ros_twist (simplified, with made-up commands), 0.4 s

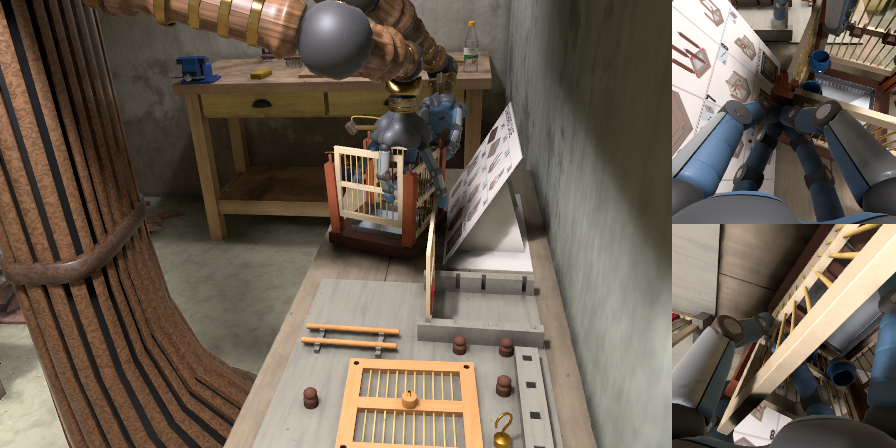R 604 90 158, -7 -9 -99, 59 80 -11, 0, tips 0 -28 185, 116 0 177, 1 -11 164, -115 0 177. L 713 253 185, -9 -83 -55, -75 -31 59, 0, tips 0 4 175, 10 -3 177, -1 -10 179, -11 -2 179. Camera 584 -1123 673, -9 89 -44, 100 7 -7

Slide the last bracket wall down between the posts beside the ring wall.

right_twist: {linear: {x: -0.002, y: -0.002, z: 0.000}, angular: {x: 0.00, y: 0.00, z: 0.00}}
right_gripper: {position: 0.000}
right_thumb: {thumb_x: 0.000, thumb_y: -0.043, thumb_z: 0.036}
right_index: {index_x: 0.000, index_y: 0.000, index_z: 0.000}
right_middle: {middle_x: 0.000, middle_y: 0.001, middle_z: -0.001}
right_ring: {ring_x: 0.000, ring_y: 0.000, ring_z: 0.000}
left_twist: {linear: {x: 0.000, y: 0.000, z: 0.000}, angular: {x: 0.00, y: 0.00, z: 0.00}}
left_gripper: {position: 0.000}
left_thumb: {thumb_x: 0.000, thumb_y: 0.000, thumb_z: 0.000}
left_index: {index_x: 0.000, index_y: 0.000, index_z: 0.000}
left_middle: {middle_x: 0.000, middle_y: 0.000, middle_z: 0.000}
left_ring: {ring_x: 0.000, ring_y: 0.000, ring_z: 0.000}
